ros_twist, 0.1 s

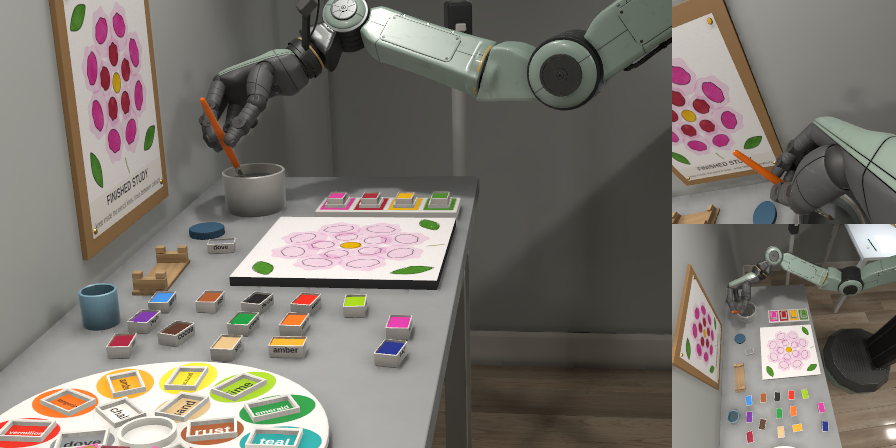R 878 20 126, 13 76 -64, 98 -21 -5, 6, tips 20 43 149, 30 66 150, 7 68 150, -14 52 68. Camera 356 1390 425, 25 -93 -29, -97 -24 -5

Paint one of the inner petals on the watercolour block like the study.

twist: {linear: {x: -0.102, y: 0.004, z: -0.001}, angular: {x: 0.00, y: 0.00, z: 0.00}}
gripper: {position: 0.000}
thumb: {thumb_x: 0.000, thumb_y: 0.000, thumb_z: 0.000}
index: {index_x: 0.000, index_y: 0.000, index_z: 0.000}
middle: {middle_x: 0.000, middle_y: 0.000, middle_z: 0.000}
ring: {ring_x: 0.000, ring_y: 0.000, ring_z: 0.000}
